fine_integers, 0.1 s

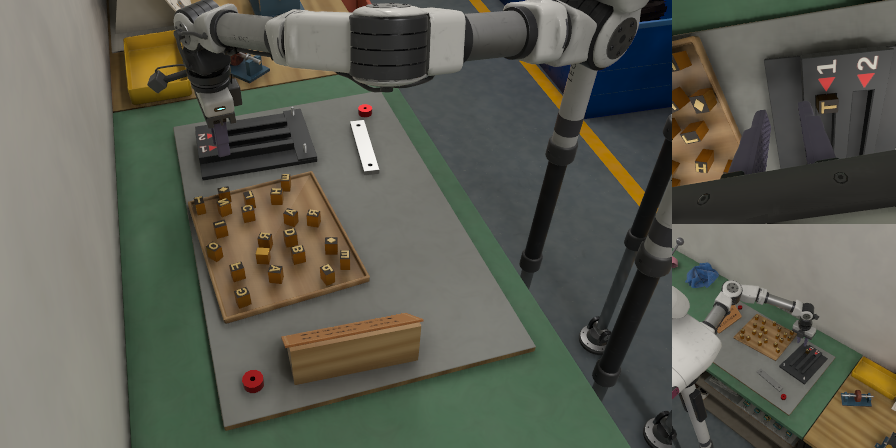R 785 -200 75, 1 -1 -100, 9 -100 1, 28. Base. Camera 822 780 772, -17 -71 -68, -96 26 -3
78521,-19962,7524,31273,1385,134,2811,0,0,0

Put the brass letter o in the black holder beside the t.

79643,-14644,7524,31124,3429,9,2811,-26,-13,1
